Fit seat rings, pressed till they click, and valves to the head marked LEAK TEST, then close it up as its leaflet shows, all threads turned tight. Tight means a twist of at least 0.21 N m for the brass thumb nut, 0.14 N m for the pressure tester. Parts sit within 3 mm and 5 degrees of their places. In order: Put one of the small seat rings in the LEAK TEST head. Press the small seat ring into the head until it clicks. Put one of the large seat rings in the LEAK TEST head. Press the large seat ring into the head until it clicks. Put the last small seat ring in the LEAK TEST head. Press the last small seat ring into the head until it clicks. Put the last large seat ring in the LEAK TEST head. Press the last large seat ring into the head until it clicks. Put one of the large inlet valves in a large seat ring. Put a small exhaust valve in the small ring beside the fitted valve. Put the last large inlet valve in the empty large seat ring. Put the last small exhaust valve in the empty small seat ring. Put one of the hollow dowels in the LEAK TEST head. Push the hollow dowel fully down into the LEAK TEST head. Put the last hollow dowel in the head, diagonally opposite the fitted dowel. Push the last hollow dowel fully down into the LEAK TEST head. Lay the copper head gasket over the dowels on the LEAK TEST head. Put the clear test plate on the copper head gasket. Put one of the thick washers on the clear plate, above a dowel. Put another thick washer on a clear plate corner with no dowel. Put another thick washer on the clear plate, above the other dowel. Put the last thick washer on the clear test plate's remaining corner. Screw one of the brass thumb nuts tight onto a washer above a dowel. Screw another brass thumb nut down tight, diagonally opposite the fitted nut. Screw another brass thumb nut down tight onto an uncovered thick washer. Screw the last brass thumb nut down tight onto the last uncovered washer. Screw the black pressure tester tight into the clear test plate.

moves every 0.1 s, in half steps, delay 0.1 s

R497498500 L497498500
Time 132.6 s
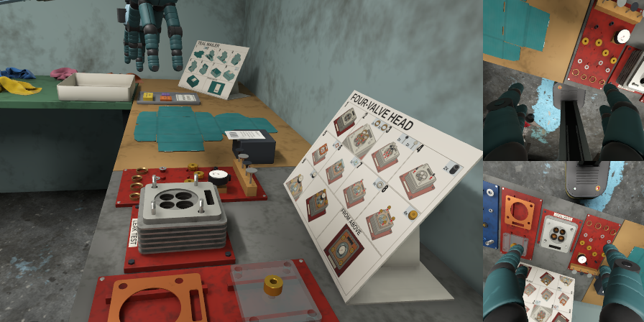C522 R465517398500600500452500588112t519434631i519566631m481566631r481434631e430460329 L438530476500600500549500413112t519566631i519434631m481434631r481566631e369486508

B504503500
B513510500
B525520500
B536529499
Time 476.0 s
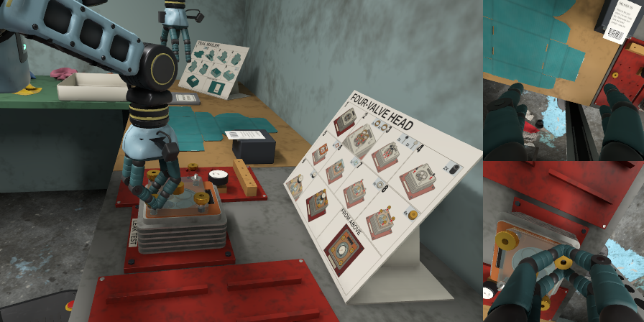C522 R467573381500600500408501461000t520498629i519503629m481503629r481497629e419486329 L451530527500600500548500412112t519566631i519434631m481434631r481566631e379488550

R497496500500646500500
R497496500500646500500
R497496500500646500500e500506497
R496496501500646500500
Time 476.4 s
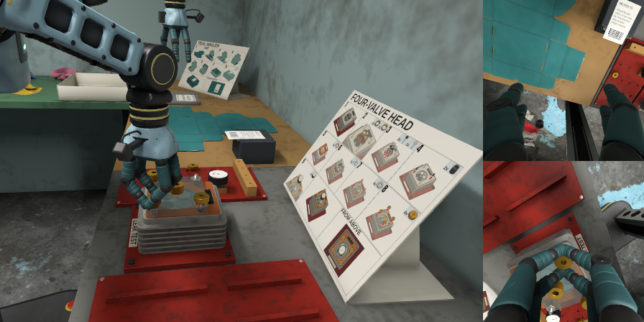C522 R467573381501600500411501545000t520498629i519504629m481503629r481498629e419486329 L451530527500600500548500412112t519566631i519434631m481434631r481566631e379488550

R496496501501644501500
R496496501501644501500
R496496501501646501500
R496496501500644500500
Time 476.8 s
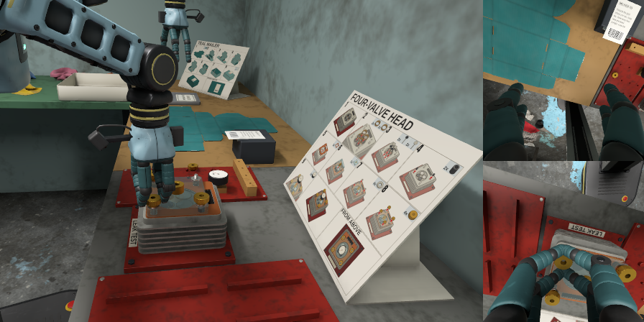C522 R467573381500600500475500597000t520497630i519504629m481503629r481498629e420486329 L451530527500600500548500412112t519566631i519434631m481434631r481566631e379487550

R496496501500628500500e501506499
R496496501500604500500
R496498501500566500500
R494498500500534500500
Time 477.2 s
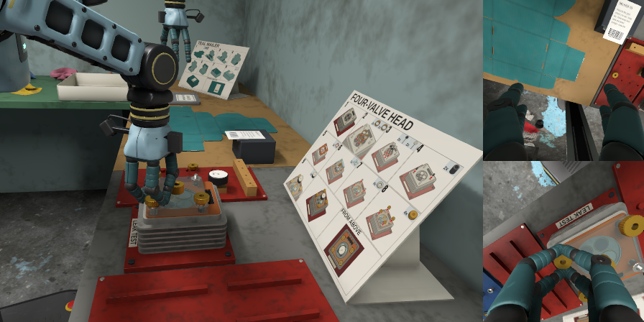C522 R467573381500600500539500592000t520495630i519504629m481507631r481500629e420487329 L451530527500600500548500412112t519566631i519434631m481434631r481566631e379487551

Rr500512493
Rm500481490
hold
R496498501500498500500
R496498501500490500500t499506496i500493495m500489493r500503497
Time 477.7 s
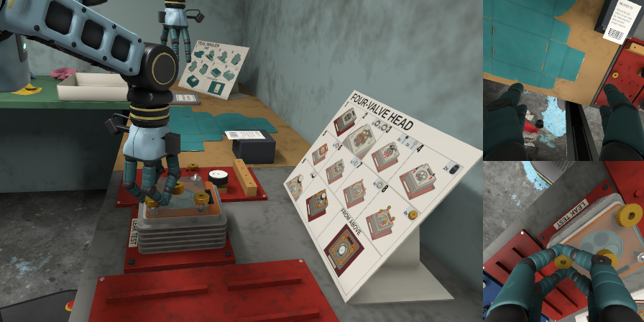C522 R467573381500600500543500590000t520494631i519504629m481508631r481501628e419487329 L451530527500600500548500412112t519566631i519434631m481434631r481566631e379487551

R496498501500476500500t499493500i500507500m500503498r500488502
R496498501500448500500t499484501i500517502m500514500r500478504
R496498501499422499500t499484501i500518502m500516501r500476504
R494498500499402499500i500518502m500515501r500476503
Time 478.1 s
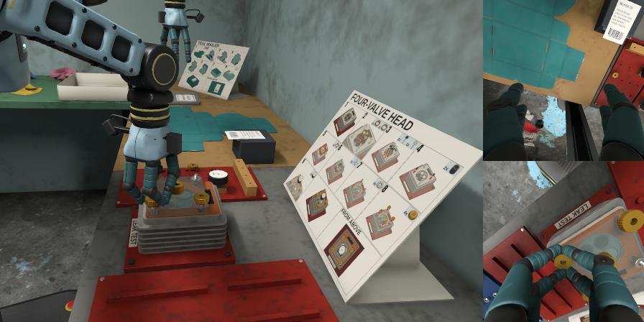C522 R467573381500600500526500596011t519485631i519512630m481513630r481491629e420487329 L451530527500600500548500412112t519566631i519434631m481434631r481566631e379487551

R497498500499396499500i500509501m500507501
R501498501500394500500i500503500r500496500
R507498507500394500500r500501500
R510498513500394500500r500503500e516520502
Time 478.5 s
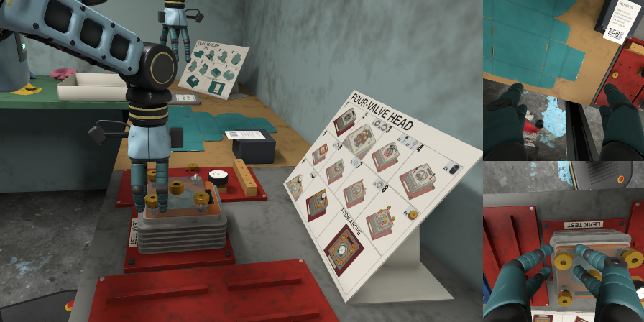C522 R467573381500600500466500594030t518477631i519524631m481523631r481474631e420487329 L451530527500600500548500412112t519566631i519434631m481434631r481566631e379487550

R509498519500394500500
R504498521500394500500
R498498521500400500500r500501500
R495498515500428500500
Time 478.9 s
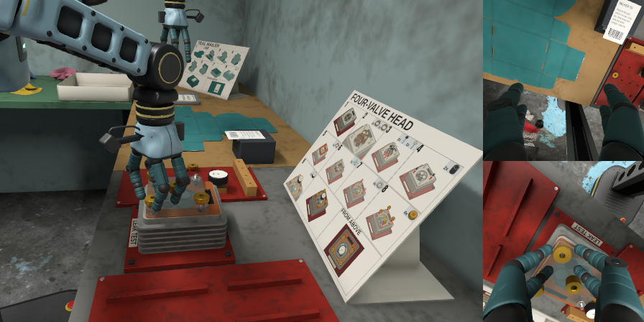C522 R468573384500600500417500556030t518477631i519523631m481523632r481476631e423490329 L451530527500600500548500412112t519566631i519434631m481434631r481566631e379487550

hold
hold
hold
hold
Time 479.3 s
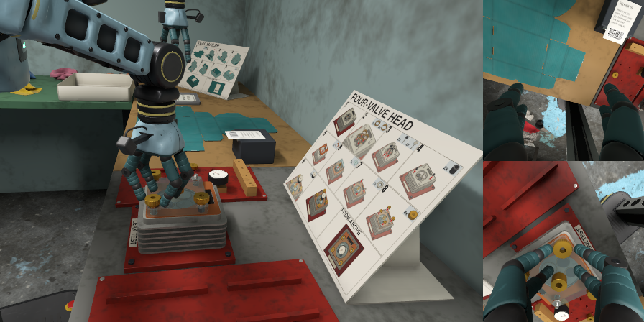C522 R468573385500600500406500535030t518477631i519523631m481523632r481477631e423490330 L451530527500600500548500412112t519566631i519434631m481434631r481566631e379487550

Rt500506500i500495500m500494499r500505500
hold
Rm500494500r500505500
Rt500500499i500495500m500495500r500505500
Ri500501500m500495500r500505500
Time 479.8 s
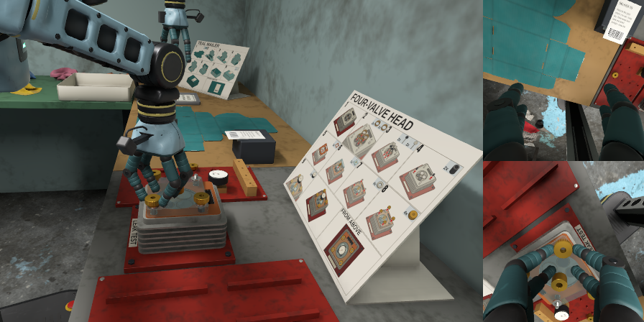C522 R468573385500600500406500535023t518480632i519520631m481518631r481481631e423490330 L451530527500600500548500412112t519566631i519434631m481434631r481566631e379487550

Rm500495500r500505500
Ri500501500m500495500r500505500
Rm500495500r500505500
Rt501500500m500495500r500505500
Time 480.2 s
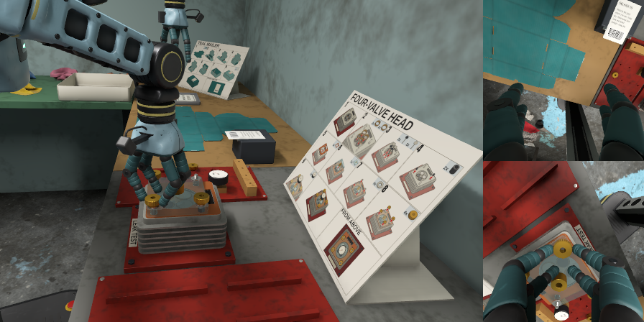C522 R468573385500600500407500535025t518479631i519520631m481513631r481487631e423490330 L451530527500600500548500412112t519566631i519434631m481434631r481566631e379487550

Rm500495500r500505500
Rm500495500r500505500
Rt499500500m500495500r500505500
Rt499505499i500491498m500493497r500507497
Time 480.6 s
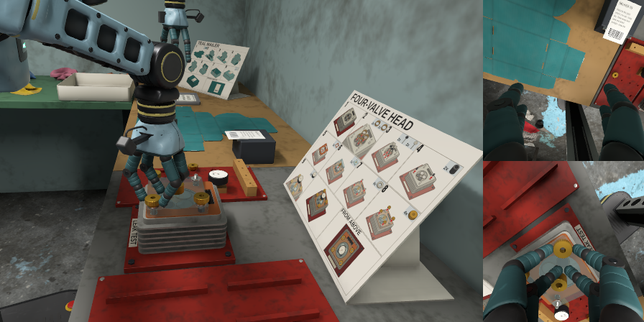C522 R468573385500600500407500535025t519479631i519520631m481507631r481492631e423490330 L451530527500600500548500412112t519566631i519434631m481434631r481566631e379487550

Rt499516494i500476490m500479487r500521487
Rt500525488i500463479m500467475r500533475
Rt500527486i500462475m500465471r500535471
R499498499499508499500i500461475m500465472r500535472
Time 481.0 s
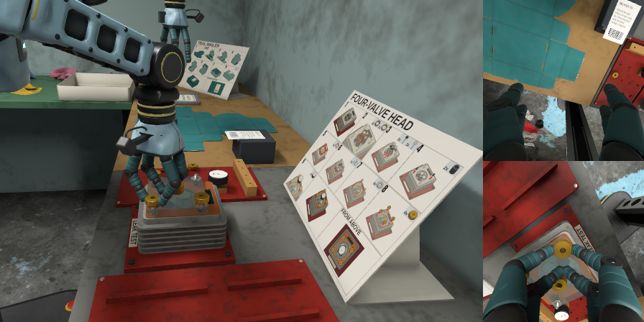C522 R468573385500600500407499536019t518482630i519517631m481505630r481495630e423490330 L451530527500600500548500412112t519566631i519434631m481434631r481566631e379487550

R501498499499522499500
R503498497499540499500t500525488
R504498496500556500500
R506498494501568499500
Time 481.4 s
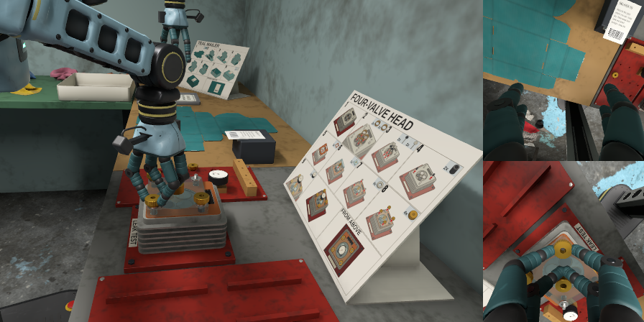C522 R469573385500600500415500553019t518482630i519517631m481504630r481495630e424490330 L451530527500600500548500412112t519566631i519434631m481434631r481566631e379487551

R507498493501572499500
R506498492500574500500
R504498490500574500500
R503498492500562500500
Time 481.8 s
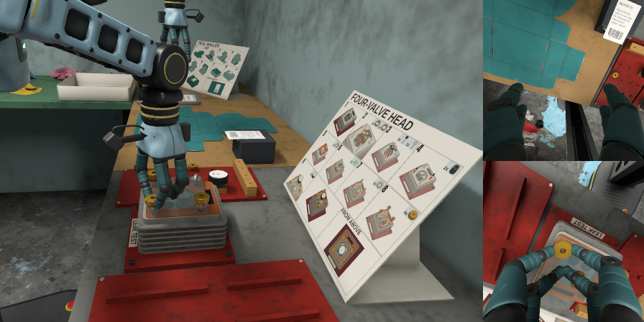C522 R470573384500600501444499583019t517482630i519517631m481504630r481495630e423490330 L450530527500600500548500412112t519566631i519434631m481434631r481566631e379487550

R500498494499538499500
hold
hold
R497498500500504500500
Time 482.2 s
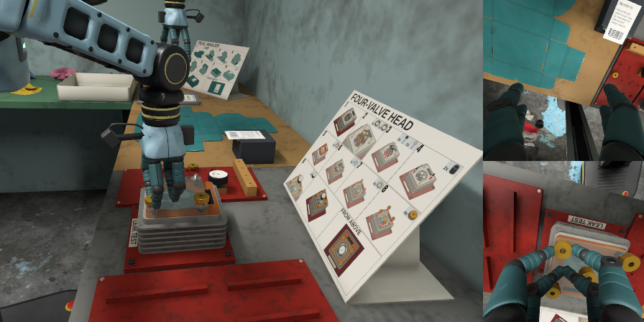C522 R471573383500600500457500591019t517482630i519517631m481504630r481495630e423489330 L451530527500600500548500412112t519566631i519434631m481434631r481566631e379487550

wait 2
Rt501513495i499478490m500480488r500520488
Rt501500500i500499500m500501500r500501500
Rt500498500i500502500m500502500r500498500
Rt500496500i500504500m500504500r500496500
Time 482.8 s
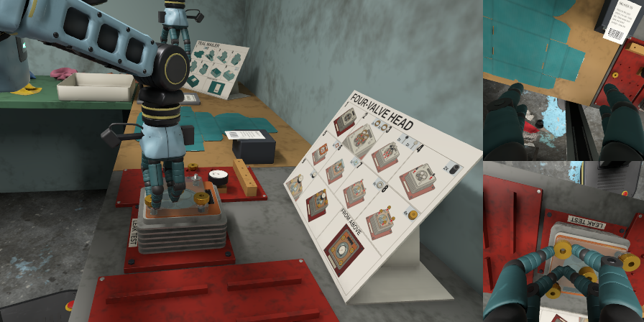C522 R471573383500600500458500591022t517480630i519519631m481506630r481494630e423489330 L451530527500600500548500412112t519566631i519434631m481434631r481566631e379487550

Rt500494500i500506500m500511500r500488500
Rt501492501i500506500m500514501r500485501
Rt501496501i500503500m500513501
Rt501502501i500499500
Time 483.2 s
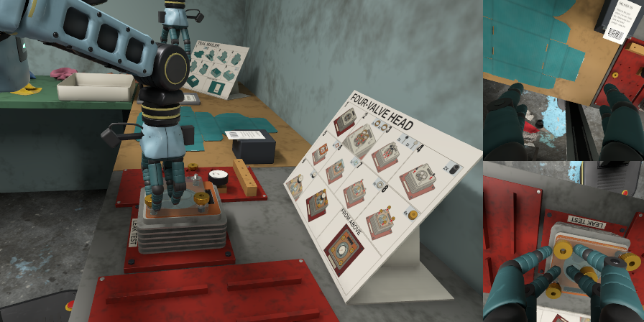C522 R471573383500600500459500591035t517473630i519524631m481517631r481483631e423489330 L451530527500600500548500412112t519566631i519434631m481434631r481566631e379487550

Ri500498500r500496500
Rt501504500m500502500
hold
hold
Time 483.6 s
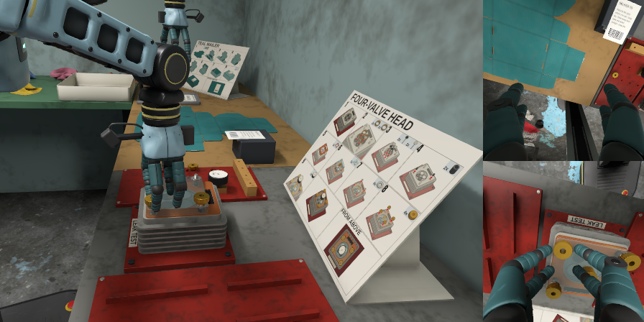C522 R471573383500600500459500591030t519477631i519523631m481523631r481477631e423489330 L451530527500600500548500412112t519566631i519434631m481434631r481566631e379487550

R497492500
R497486500
R499480501
R499478501
R499480501
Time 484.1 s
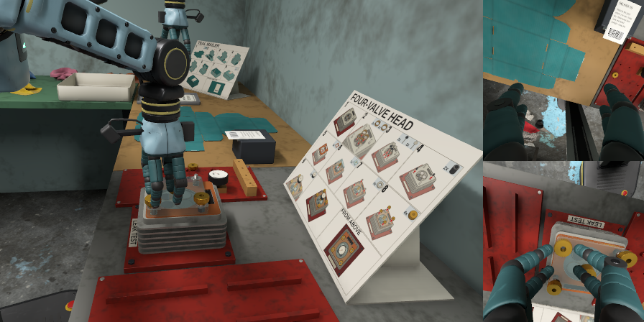C522 R471571383500600500459500591030t519477631i519523631m481523631r481477631e422489329 L451530527500600500548500412112t519566631i519434631m481434631r481566631e379487550

R497484500
R497490500
R497494500
hold
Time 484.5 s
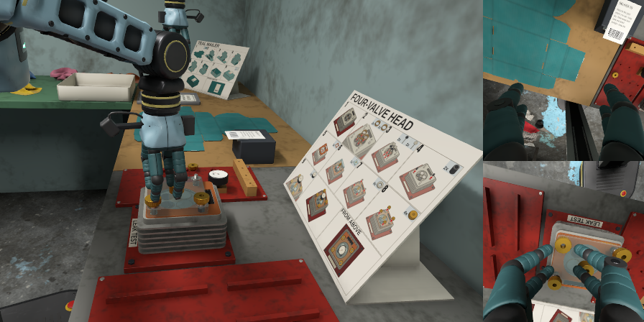C522 R471569383500600500459500591030t519477631i519523631m481523631r481477631e422488329 L451530527500600500548500412112t519566631i519434631m481434631r481566631e379487550

hold
R497486517500490500500t500505500i500495500m500494500r500505500
R498474538500478500500
R500474578500458500500i500495500r500505500
R500484613500438500500i500496499m500496499r500504499
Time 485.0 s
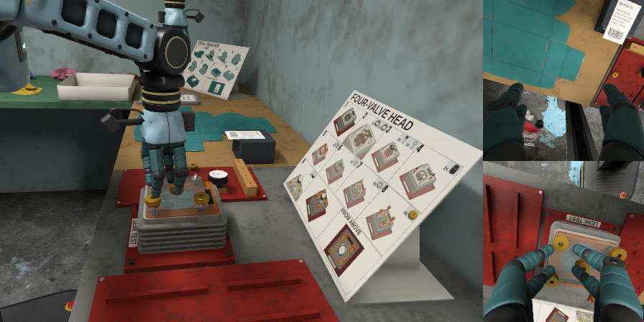C522 R471566386500600500452500588022t519481631i519519631m481518631r481481631e425491330 L451530527500600500548500412112t519566631i519434631m481434631r481566631e379487550

R502498644500422500500t500505498i500491497m500491497r500509497
R501510660500414500500t500502500i500497499m500497499r500503499
R501520666501412499500t500500501i500501501m500502501r500499501e612628609
R499528667501410499500m500504501
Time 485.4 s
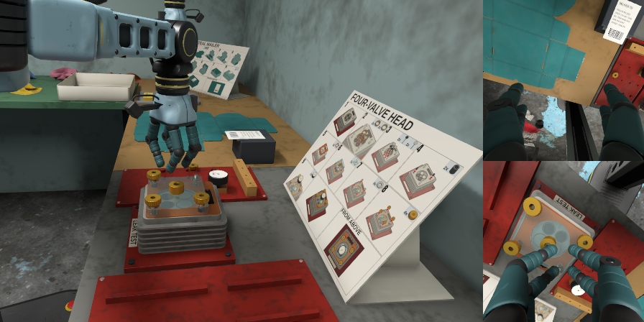C522 R472566410499600500419500558013t519484630i519514629m481513630r481486630e444512342 L451530527500600500548500412112t519566631i519434631m481434631r481566631e379487550

R499534664501410499500m500504501r500497501
R499538664501410499500
R499546661501412499500
R498552660501414499500
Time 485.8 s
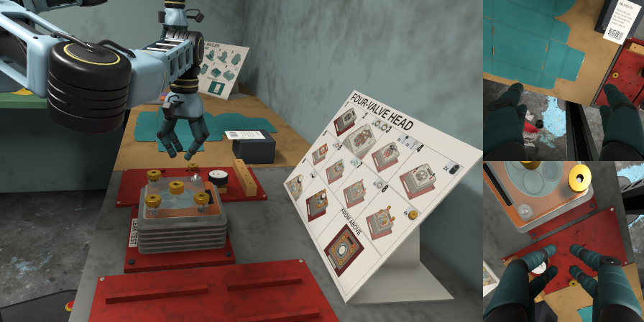C522 R472572438499600500400499509018t519482632i519517631m481517631r481483631e457526367 L451530527500600500548500412112t519566631i519434631m481434631r481566631e379487551

R499560650501418499500
R500564636503426497500
R499566603503442497500
R498560568503462497500
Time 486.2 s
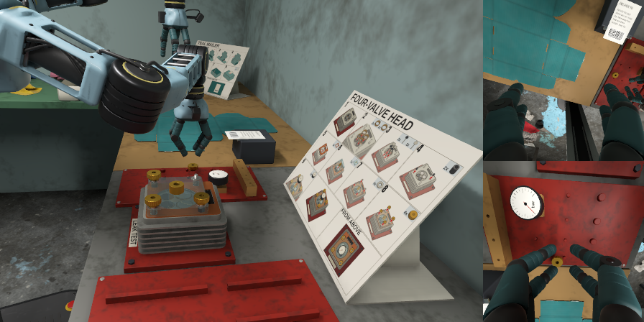C522 R472582463499600499407498463018t519482632i519517631m481517631r481483631e459532390 L451530527500600500548500412112t519566631i519434631m481434631r481566631e379487551

R499542534503480497500
hold
hold
hold
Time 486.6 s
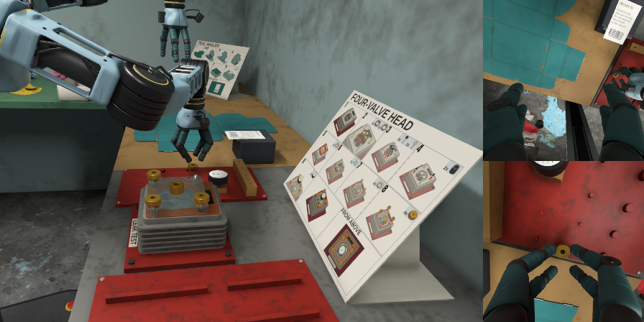C522 R472589470500600500413500451018t519482632i519517631m481517631r481483631e459533395 L450530527500600500548500412112t519566631i519434631m481434631r481566631e378487551

hold
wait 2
R500500497
hold
hold
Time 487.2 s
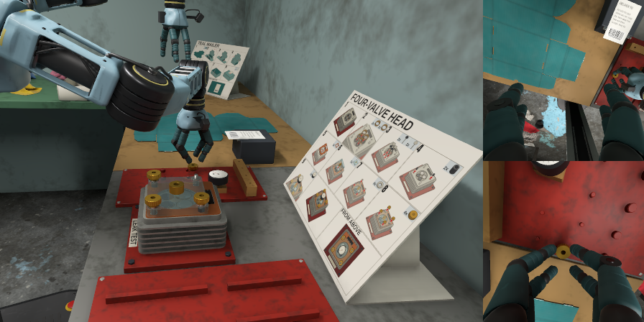C522 R472589470500600500413500451018t519482632i519517631m481517631r481483631e459533394 L450530527500600500548500412112t519566631i519434631m481434631r481566631e379487551

R500510497
R502522496
R502530496
R500528497
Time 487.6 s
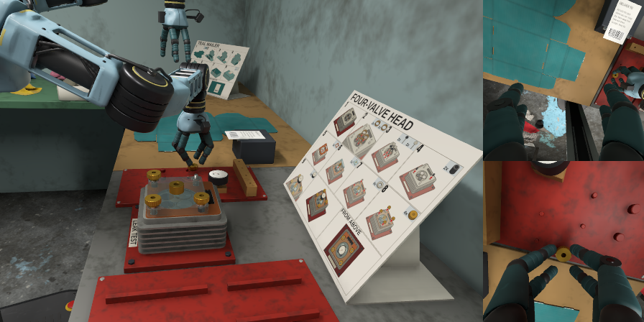C522 R473592469500600500413500451018t519482632i519517631m481517631r481483631e458534394 L450530527500600500548500412112t519566631i519434631m481434631r481566631e379487551

R499522499
R497514497
hold
R499502499
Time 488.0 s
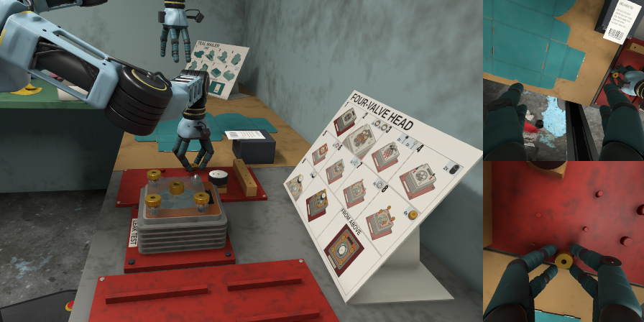C522 R473595469500600500413500452018t519482632i519517631m481517631r481483631e458535394 L450530527500600500548500412112t519566631i519434631m481434631r481566631e379487551

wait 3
Rt500506499i500495500m500495500r500505500
hold
Rt500506500i500494500m500495500
Rt500505500i500494500m500495500r500505500
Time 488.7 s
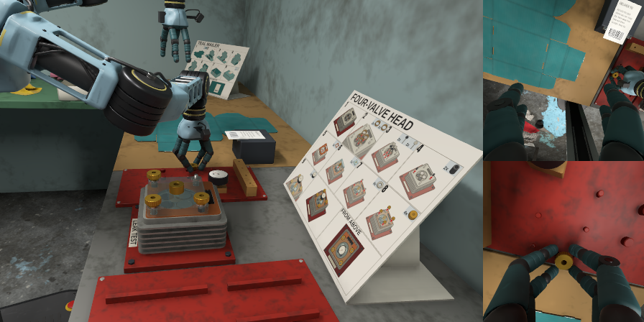C522 R473595469500600500413500452010t519487631i519513631m481514631r481486631e458535394 L450530527500600500548500412112t519566631i519434631m481434631r481566631e379487551

Rt500505500i500494500m500495500r500505500
Rt500505500i500494500m500495500
Rt500505500i500494500m500499500
Rt500502499i500496498m500495498r500504498
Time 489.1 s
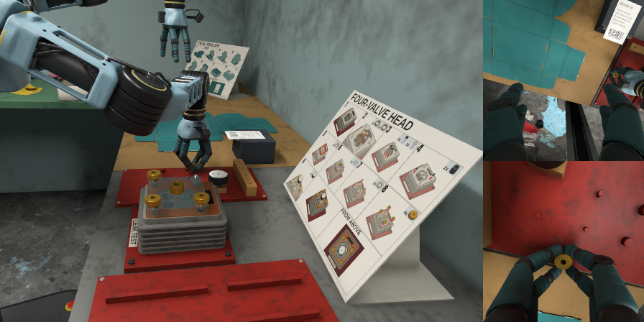C522 R473595469500600500413500452000t519492631i519508632m481510632r481490631e458535394 L450530527500600500548500412112t519566631i519434631m481434631r481566631e379487551

Rt500502498i500496497r500505497
hold
Rm500496498
Rr500502499
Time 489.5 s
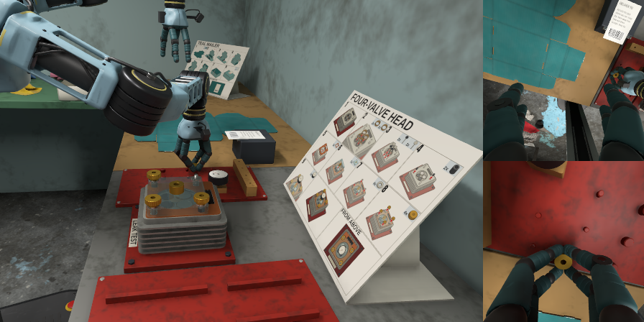C522 R473595469500600500413500452000t519493630i519507630m481508631r481492630e458535394 L451530527500600500548500412112t519566631i519434631m481434631r481566631e379487551

hold
hold
R497478497500498500500
R499458493500490500500
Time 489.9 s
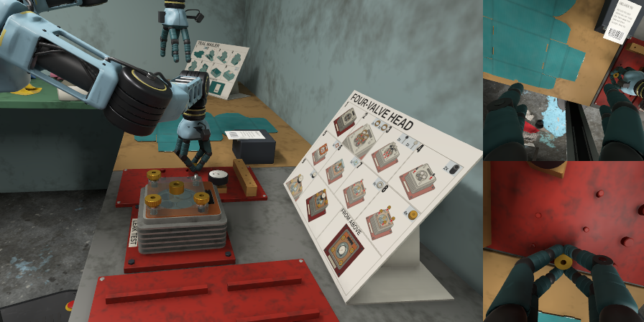C522 R473595469500600500413500451000t519493630i519507630m481508630r481492630e458535394 L450530527500600500548500412112t519566631i519434631m481434631r481566631e379487551

R502436473500462500500
R505428451500430500500
R509430431500400500500
R510438421500382500500
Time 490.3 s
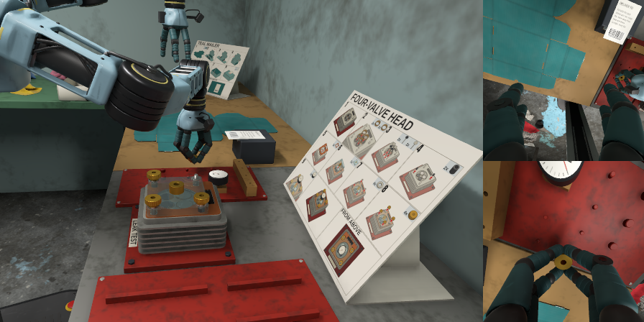C522 R473585465500600500427500431000t519493630i519507630m481508630r481492630e460529387 L450530527500600500548500412112t519566631i519434631m481434631r481566631e378487551

R512448417499374499500
R510454415497372500500
R512458414497372500500
R512464414499372501500
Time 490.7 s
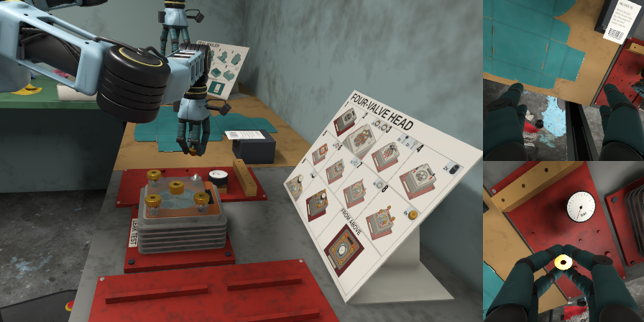C522 R476576451501600500492500400000t519493630i519507630m481508630r481492630e460522373 L451530527500600500548500412112t519566631i519434631m481434631r481566631e379487551

R512468414499372501500
R510470415499372501500
R509472417499372501500
R509474417500372500500
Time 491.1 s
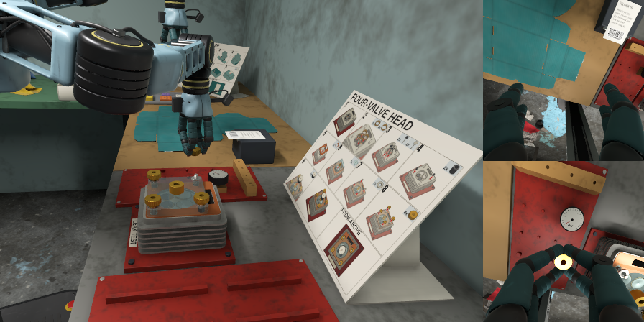C522 R478571436500600500563500422000t519493630i519507630m481508630r481492630e457516360 L451530527500600500548500412112t519566631i519434631m481434631r481566631e379487551

R510478415500370500500
R510482415499372499500
R510488418497376500500
R509492425497386500500
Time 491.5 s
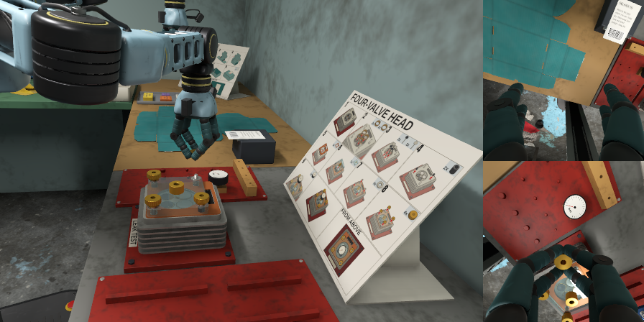C522 R480567422501600501599499486000t519493630i519507630m481508630r481492630e450511349 L451530527500600500548500412112t519566631i519434631m481434631r481566631e379487551

R506502439499406501500
R504510455500430500500
R501510475500458500500
hold
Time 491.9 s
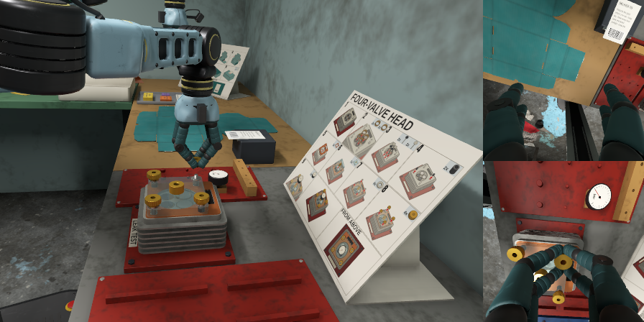C522 R481568411500600501592500538000t519493630i519507630m481508630r481492630e445509343 L451530527500600500548500412112t519566631i519434631m481434631r481566631e379487551

R499500499
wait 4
R496498501
hold
hold
